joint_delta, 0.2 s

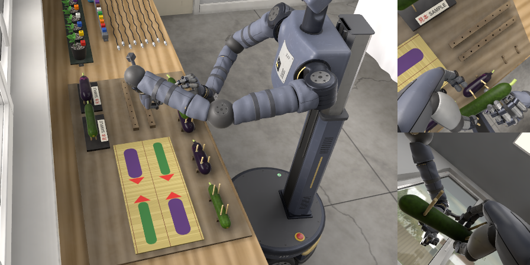R joints 29 39 -74 100 -119 -64 125, 506 -59 970, 93 33 15, -24 24 94, 28, tips 15 24 124, 24 67 125, 6 68 125, -10 43 56, -22 42 51. L joints 77 8 -60 46 93 -104 50, 558 -1 991, -83 -37 -43, -51 16 84, 59, tips 15 -10 124, 24 -84 126, 6 -83 125, -10 -40 66, -21 -39 60. Torso joints 679. Base. Camera 653 1295 2042, -13 -71 -69, -99 12 6

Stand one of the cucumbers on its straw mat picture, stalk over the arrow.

R499499500499500499501485t504525492i498487496m500489496r500500500l500500500 L475540470584545542555493t500496500i500505500m501505500r500500501l500500501 T501 B500500500
